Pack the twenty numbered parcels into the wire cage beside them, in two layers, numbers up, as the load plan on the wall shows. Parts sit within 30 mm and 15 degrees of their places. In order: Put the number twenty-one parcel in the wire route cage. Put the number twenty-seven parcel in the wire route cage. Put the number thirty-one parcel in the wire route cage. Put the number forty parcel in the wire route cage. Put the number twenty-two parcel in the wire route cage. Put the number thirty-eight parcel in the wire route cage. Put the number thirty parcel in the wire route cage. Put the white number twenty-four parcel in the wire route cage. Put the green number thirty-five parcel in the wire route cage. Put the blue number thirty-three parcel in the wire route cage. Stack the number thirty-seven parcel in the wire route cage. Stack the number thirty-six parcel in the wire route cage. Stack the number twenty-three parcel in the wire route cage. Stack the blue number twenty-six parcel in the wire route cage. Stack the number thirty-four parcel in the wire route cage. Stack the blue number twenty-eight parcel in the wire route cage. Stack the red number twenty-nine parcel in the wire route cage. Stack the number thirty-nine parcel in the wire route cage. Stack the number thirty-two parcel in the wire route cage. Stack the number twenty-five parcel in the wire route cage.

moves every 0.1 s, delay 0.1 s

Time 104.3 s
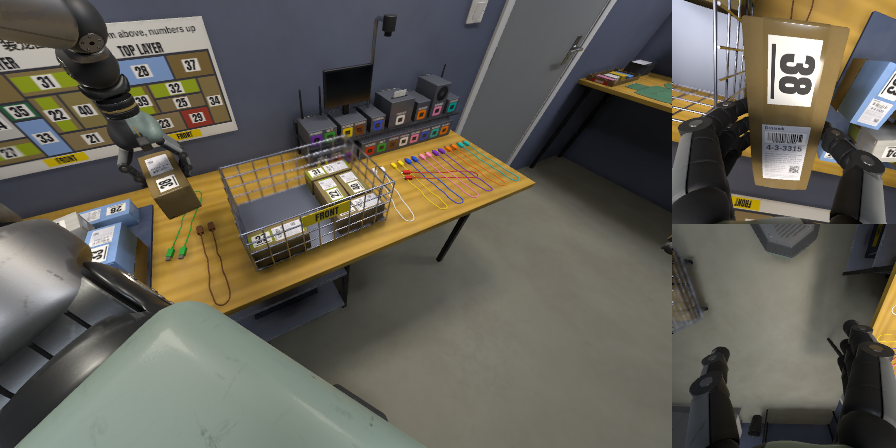C549 R614556276499600500447499585126t500425645i523574647m500574647r477574647e612486198 L396591368500600500420500440072t500547645i523457647m500457647r477457647e401493297 E529549

B527475454
B520483467
B512490481
hold
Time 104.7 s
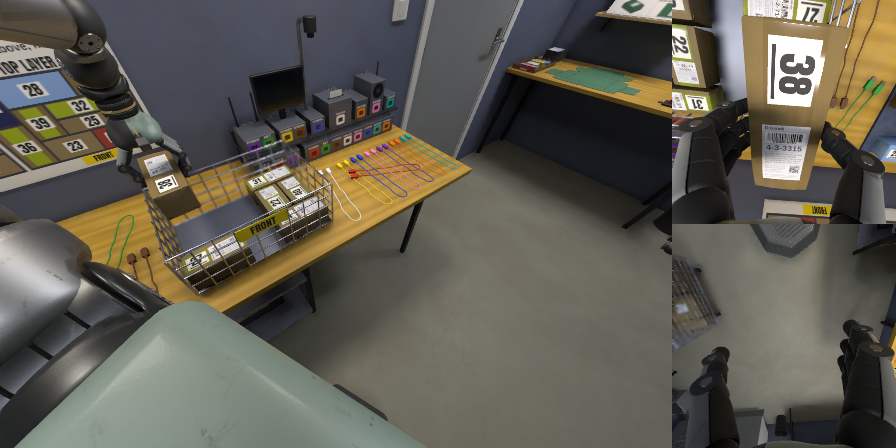C549 R613556275499600501447499584126t500425645i523574647m500574647r477574647e609486199 L395591368500600500420500440072t500547645i523457647m500457647r477457647e396493294 E529549

hold
L497500499500500500500
hold
hold
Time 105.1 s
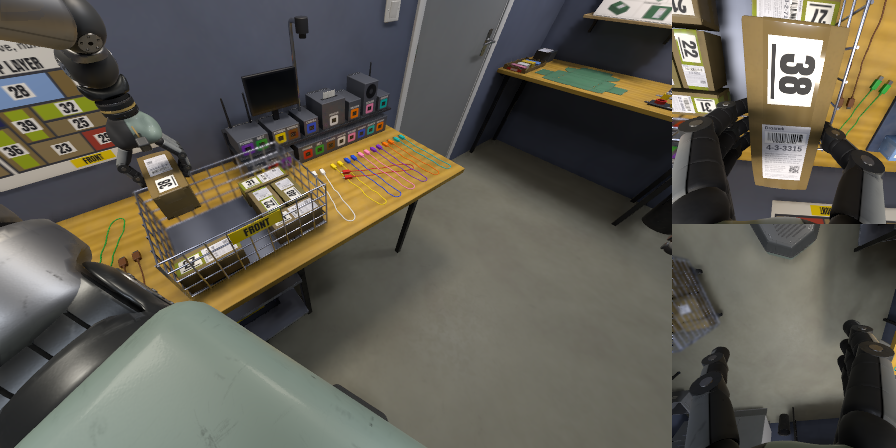C549 R614555276500600501446499584126t500425645i523574647m500574647r477574647e611486201 L396591369500600500420500440072t500547645i523457647m500457647r477457647e398493295 E529549

hold
hold
hold
hold
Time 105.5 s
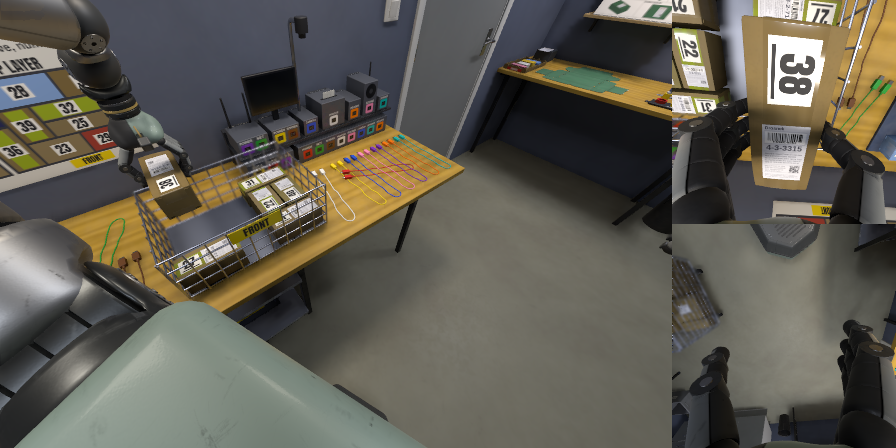C549 R614556276499600500447499585126t500425645i523574647m500574647r477574647e610486201 L396591369500600500420500440072t500547645i523457647m500457647r477457647e397493294 E529549

L500498498
L500503497
L500514494
L499528493499500501500
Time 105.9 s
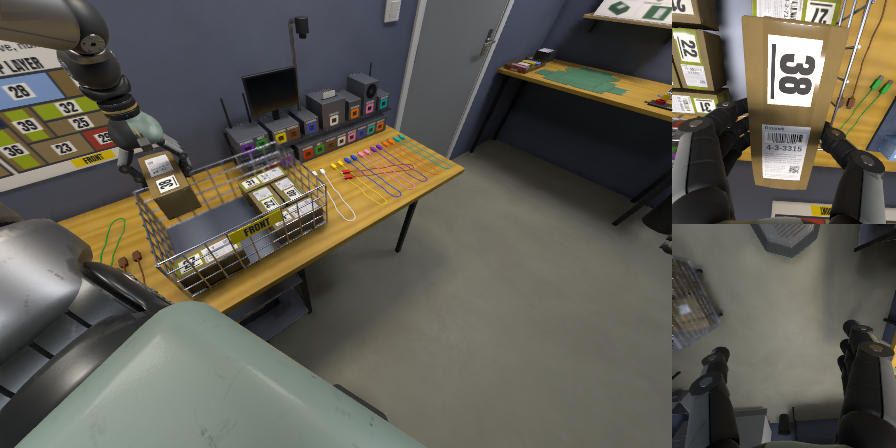C549 R614555276499600500447499584126t500425645i523574647m500574647r477574647e610486201 L396593368500600500420500440072t500547645i523457647m500457647r477457647e396495294 E529549

L499542495
L499549498
L500549499
L501546498e491524516
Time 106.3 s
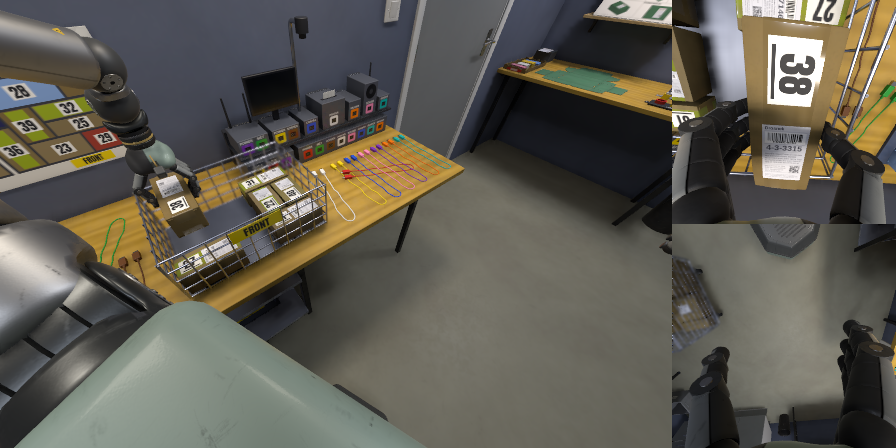C549 R614555276499600500447499584126t500425645i523574647m500574647r477574647e610486201 L395612367499600499420499440072t500547645i523457647m500457647r477457647e390505301 E529549

L501540498e494522515
L499532497e494519510
L495525495e494516506
L494518494e495511503
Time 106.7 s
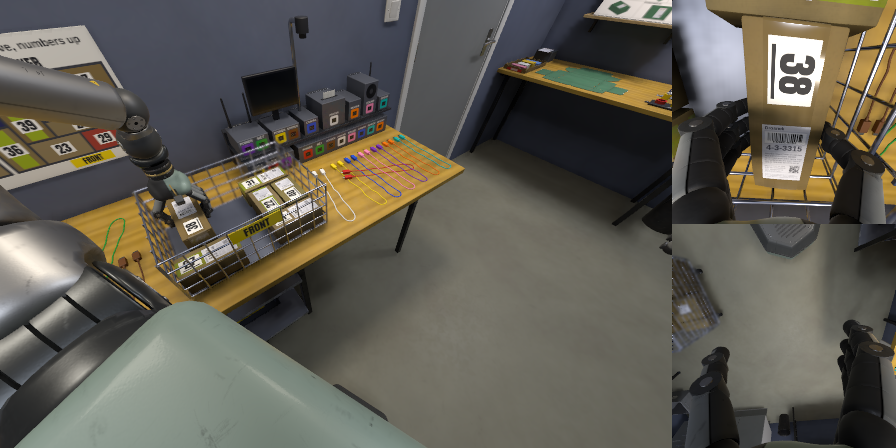C549 R614555276499600500447499584126t500425645i523574647m500574647r477574647e610486200 L395630366499600499420499440072t500547645i523457647m500457647r477457647e387513305 E529549

L497514496e497509503
L499509497
L500503498
hold
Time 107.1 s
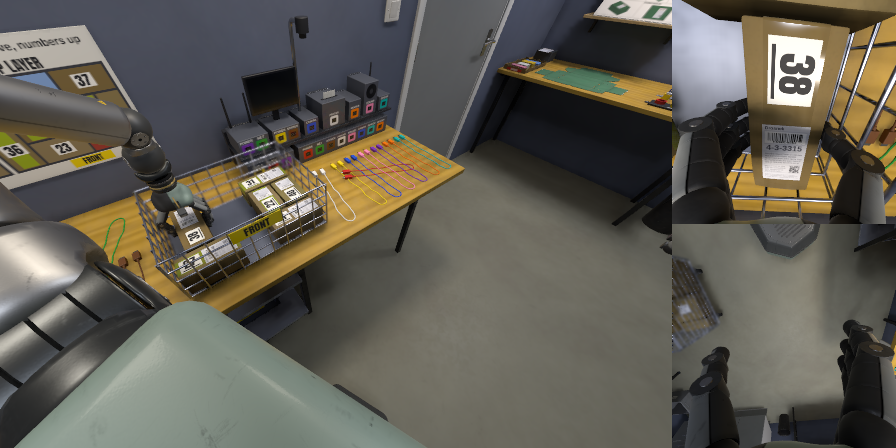C549 R614555276499600500447499584126t500425645i523574647m500574647r477574647e610486201 L394636365499600499420499440072t500547645i523457647m500457647r477457647e386516306 E529549

hold
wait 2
L501498500
hold
hold
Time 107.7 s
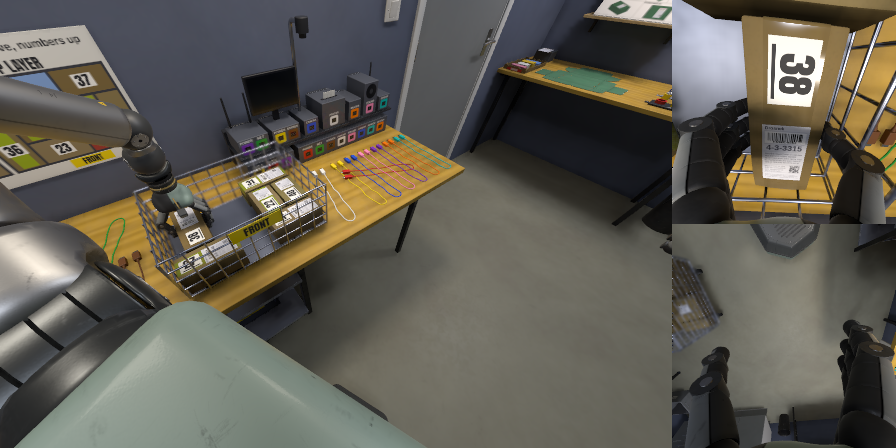C549 R614555276499600500447499584126t500425645i523574647m500574647r477574647e610486201 L394636366499600499420499440072t500547645i523457647m500457647r477457647e386516306 E529549

hold
Lt500491500i500505500m500505500r500505500
Lt500498500i500501500m500501500r500501500
Lt500501500i500499500m500499500r500499500
hold
Lt500501500i500499500m500499500r500499500
Li500499500m500499500r500499500
Lt500502500i500497500m500497500r500497500
Lt500502500
Lt500502500
Lt500501500
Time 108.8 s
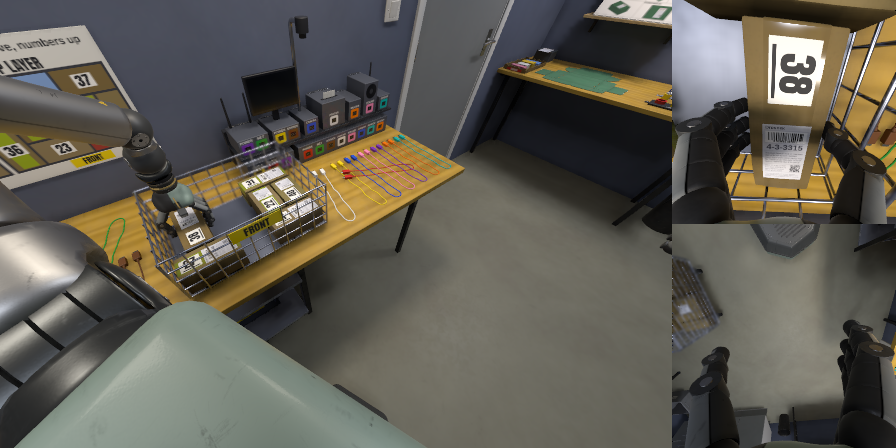C549 R614555276499600500447499585126t500425645i523574647m500574647r477574647e610486201 L394636366499600499420499440080t500552645i523453647m500453647r477453647e386516306 E529549

L500497498499500501500t500499500i500498500m500498500r500498500
L499493498498500504500
L498491497496500507500
L499491497493500509500
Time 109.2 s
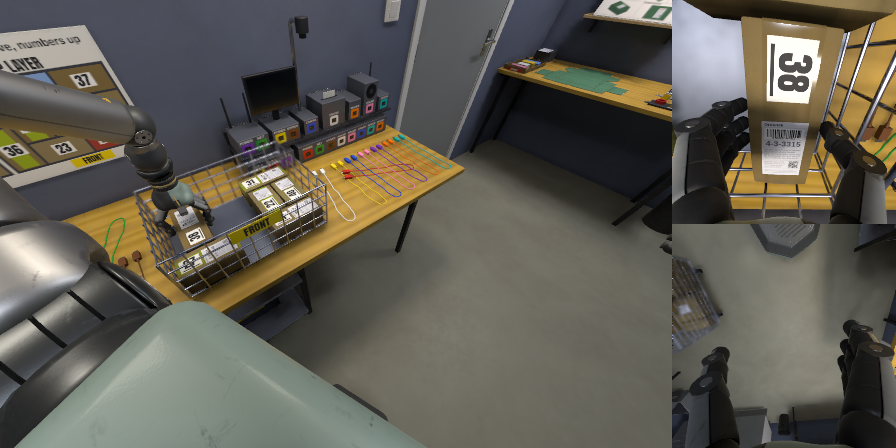C549 R614555276499600500447499584126t500425645i523574647m500574647r477574647e610486201 L393634365494600496420492440082t500551645i523452647m500452647r477452647e389515308 E529549

L498493497491500512500
L498494497490500513500
L498495497490500512500
L498495496491500512500
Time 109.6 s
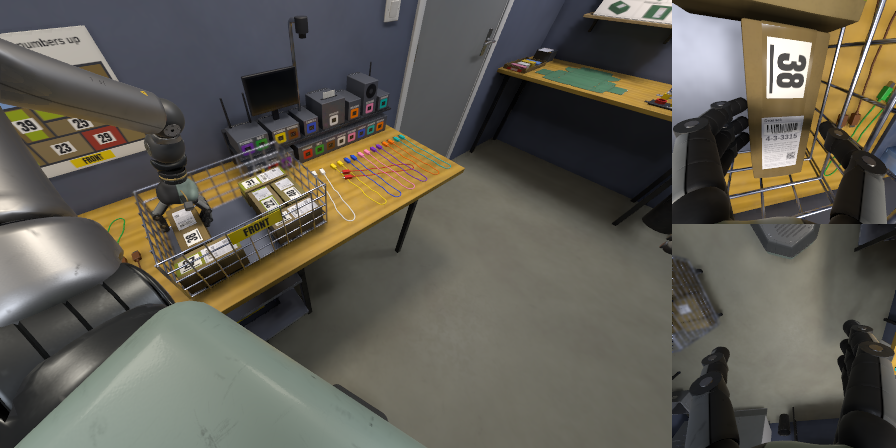C549 R614555276499600500447499584126t500425645i523574647m500574647r477574647e610486201 L391631364476595482424470443082t500551645i523451647m500451647r477451647e400514319 E529549

L498495496491500513500
L498495497491500512500
L499496497491500512500
L498496497491500512500
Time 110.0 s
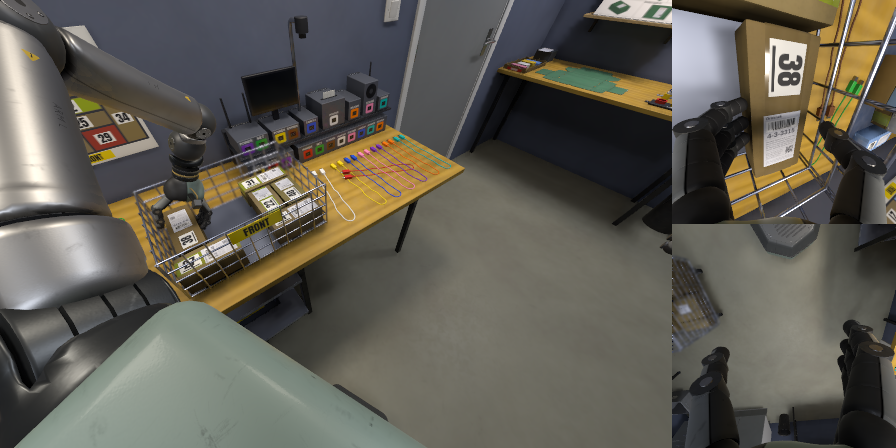C549 R613555276499600500447499585126t500425645i523574647m500574647r477574647e610486201 L390629363459586469431448449082t500551645i523451647m500451647r477451647e415515330 E529549

L498497497492500510500
hold
L500499498499500502500
hold
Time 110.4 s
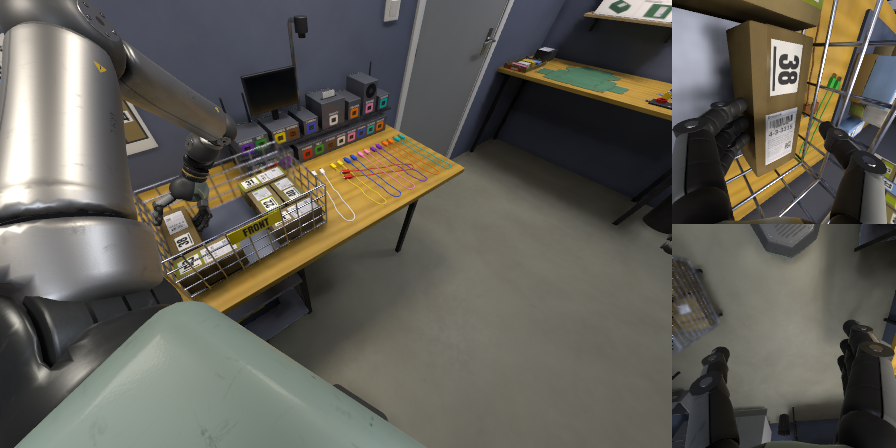C549 R613555276499600500447499584126t500425645i523574647m500574647r477574647e610486200 L389628362451579463437438453082t500551645i523451647m500451647r477451647e422518335 E529549

hold
hold
hold
L503495501t500502500i500498500m500498500r500498500
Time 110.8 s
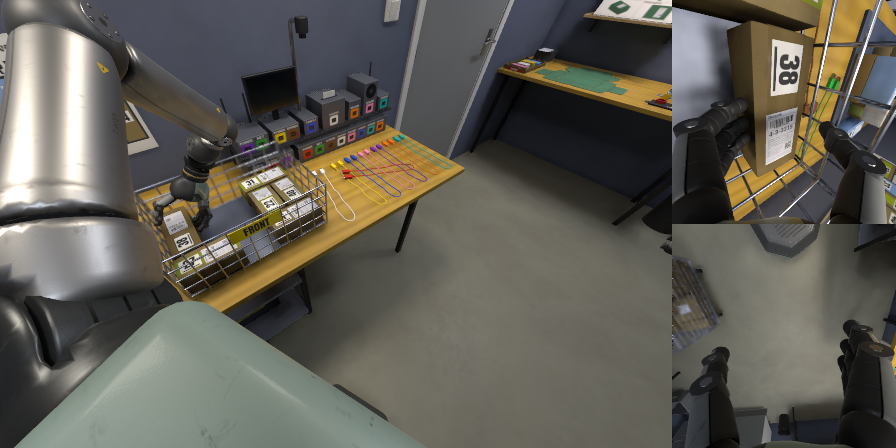C549 R613555276499600500447499584126t500425645i523574647m500574647r477574647e610486200 L389628362451579463437438453082t500551645i523451647m500451647r477451647e423518335 E529549

L505491503
L506485503
L504478502
L501469499
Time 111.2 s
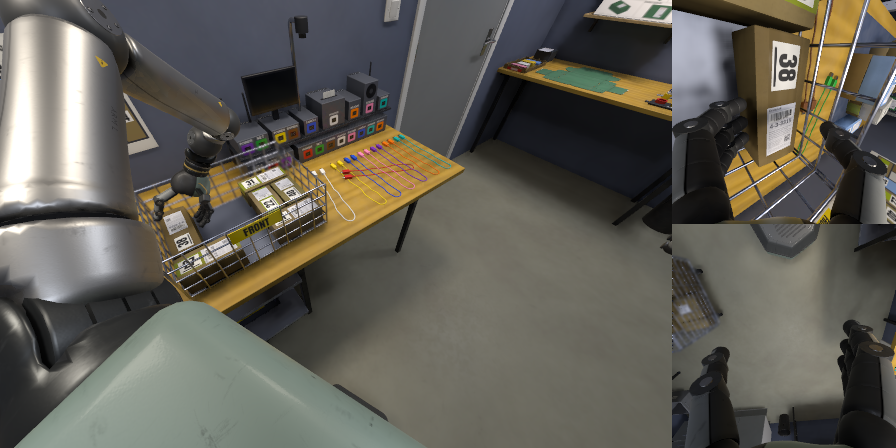C549 R613555276499600500447499585126t500425645i523574647m500574647r477574647e610486200 L391623364451579463437438453085t500552645i523450647m500449647r477449647e424515334 E529549

L497460497501500499500
L489455492502500497500e492470478
L479454487503499496500
L469461482504499495500
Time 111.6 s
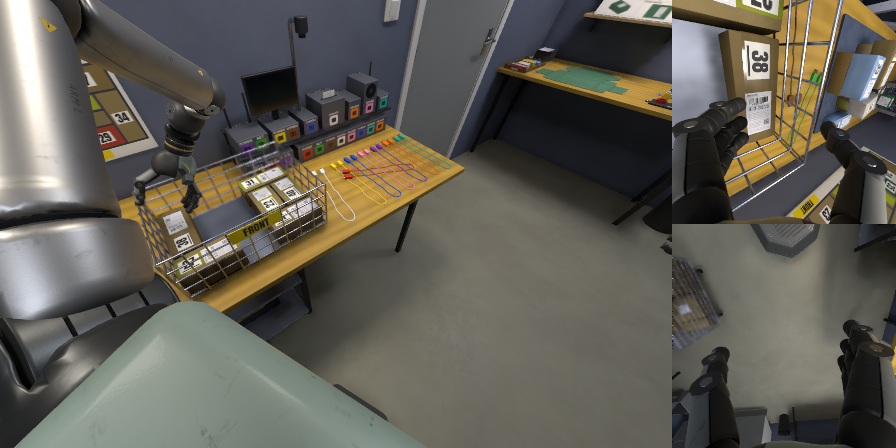C549 R613555276499600500447499585126t500425645i523574647m500574647r477574647e610486200 L387604362454582465435442451085t500553645i523449647m500449647r477449647e419502324 E529549

L461472477504499495500
L456485473504499495500
L455494471504499495500
L457499470504500494500e472495465
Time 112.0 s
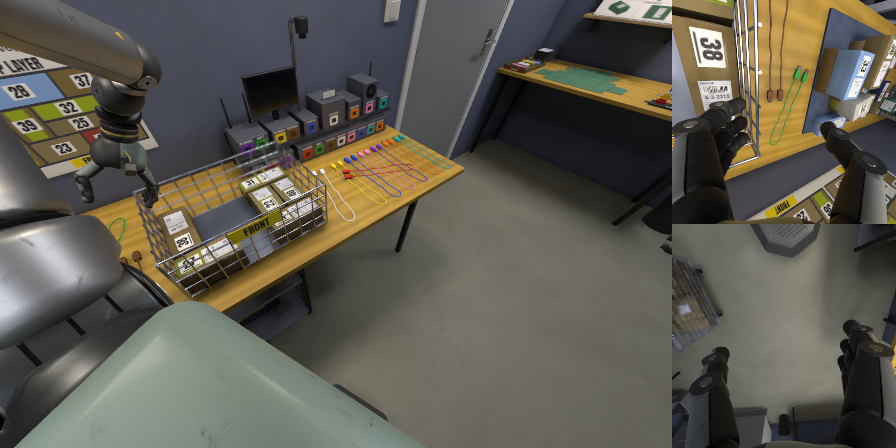C549 R614555276499600500447499585126t500425645i523574647m500574647r477574647e610486201 L369597351462588470431452446085t500553645i523449647m500449647r477449647e404496308 E529549

L457499468504500495500e476495465
L458499466504499495500e478497465
L459499466505499495500e481498465
L459498464505499495500
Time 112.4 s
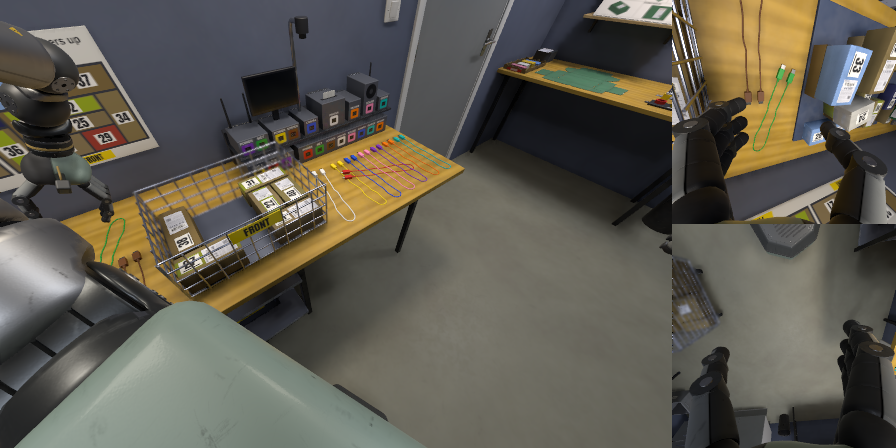C549 R614555276499600500447499585126t500425645i523574647m500574647r477574647e610486201 L350597338470592476427462443085t500553645i523449647m500449647r477449647e394495292 E529549

L460498462504500495500
L461498462504500495500
L462499461505499495500
L463499460505499495500
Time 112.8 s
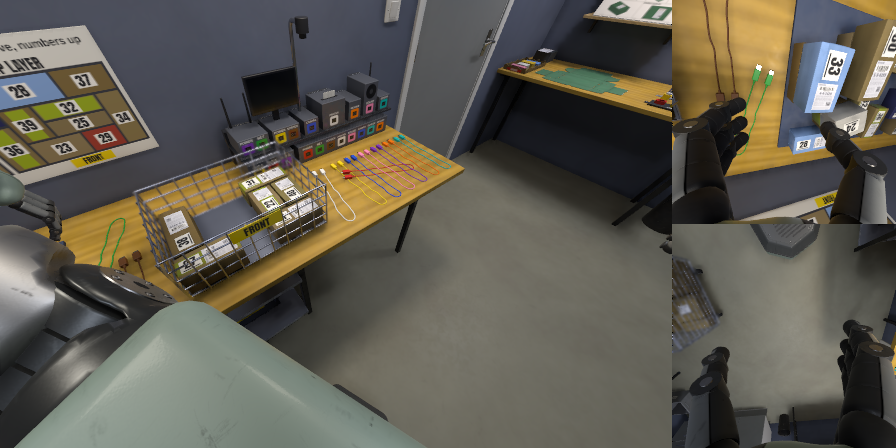C549 R614555276499600500447499585126t500425645i523574647m500574647r477574647e610486201 L332597321479596483425472440085t500553645i523449647m500449647r477449647e388495277 E529549

L465498460504499495500
L465498458504500495500
L467499458504500496500
L468499457505499496500
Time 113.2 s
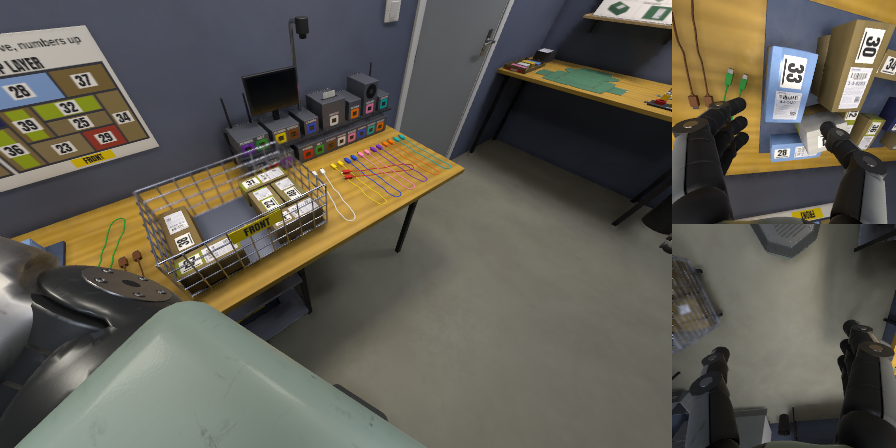C549 R614555276499600500447499584126t500425645i523574647m500574647r477574647e610486201 L317597304487598489423482438085t500553645i523449647m500449647r477449647e384498267 E529549

L469499455505499495500
L470501453504499495500
L472504455504500495500
L475509458504500496500
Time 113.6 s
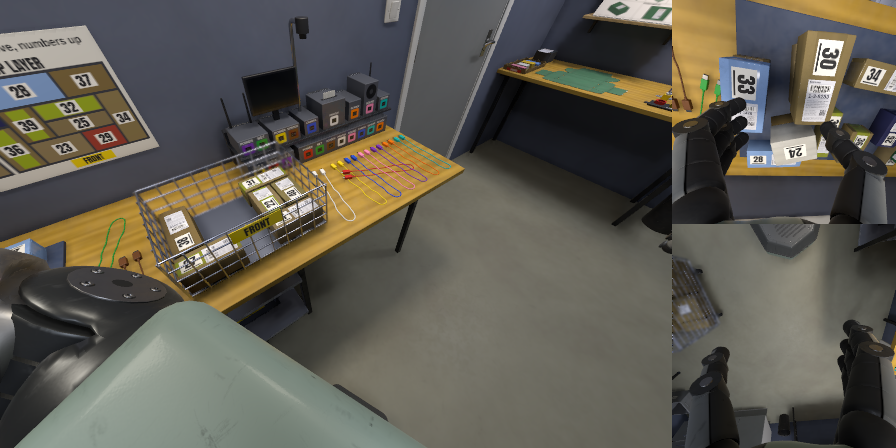C549 R614555276499600500447499584126t500425645i523574647m500574647r477574647e610486202 L304598285495600496423493436085t500553645i523449647m500449647r477449647e379504261 E529549

L480514463504499496500
L487516474503499497500
L493515485502500498500
L498509493
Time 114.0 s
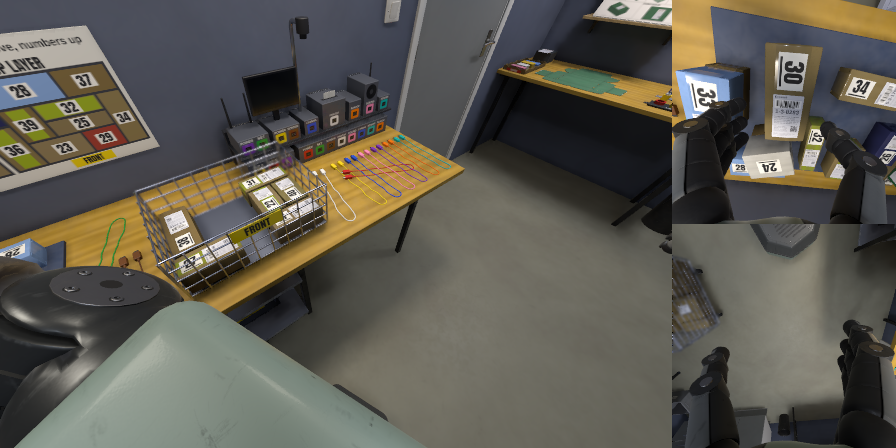C549 R614555276499600500447499584126t500425645i523574647m500574647r477574647e611486202 L297605274501600500423501436085t500553645i523449647m500449647r477449647e375512258 E529549

L500502498
hold
hold
L502511498
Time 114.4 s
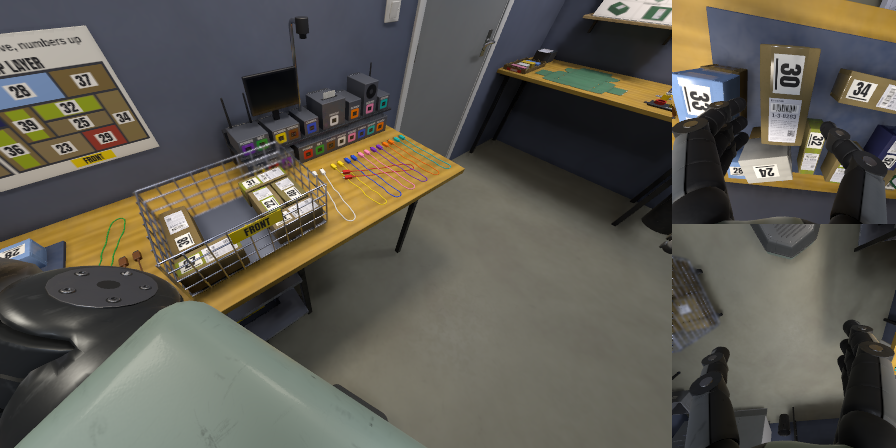C549 R614555276499600500447499585126t500425645i523574647m500574647r477574647e610486202 L297606273500600500423501436085t500553645i523449647m500449647r477449647e374513258 E529549

L503524497
L502529498
L501529499
L501523499499500501500
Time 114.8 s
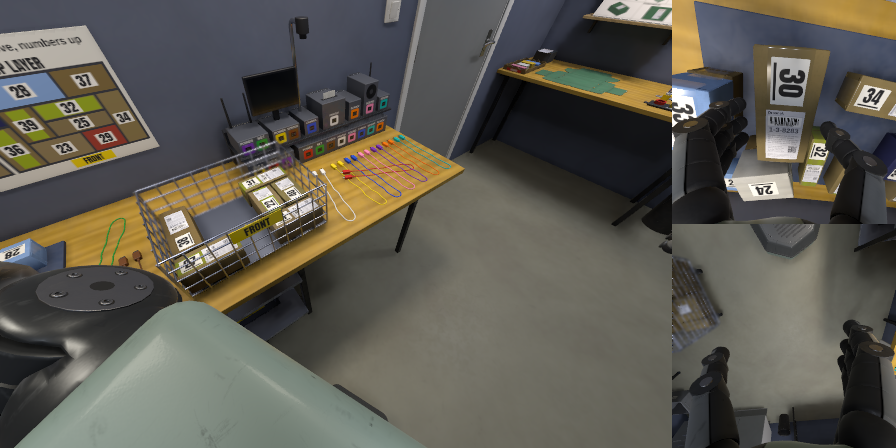C549 R614555276499600500447499584126t500425645i523574647m500574647r477574647e610486202 L298618273500600500423501436085t500553645i523449647m500449647r477449647e372518256 E529549

L501516499
L501507499
L501502499
hold
